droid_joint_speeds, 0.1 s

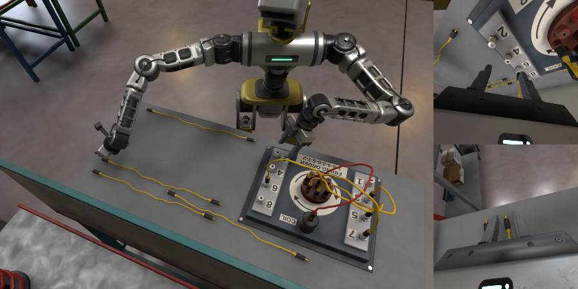R joints 90 73 -124 62 58 -73 -65, 336 -734 90, -26 -69 -68, -94 35 0, 30. L joints 71 35 -71 123 74 -82 16, 371 25 183, 15 -37 -91, 93 37 0, 59. Torso joints 448. Base. Camera 985 -141 1033, -59 -9 -80, -7 100 -5

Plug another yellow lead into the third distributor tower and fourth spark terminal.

[-0.19, -0.12, 0.00, -0.22, 0.10, 0.17, 0.00, 0.70, -0.16, -0.53, -0.15, -0.10, -0.71, 0.30, 0.57, 0.35, 0.002, 0.000, 0.000, 0.00]
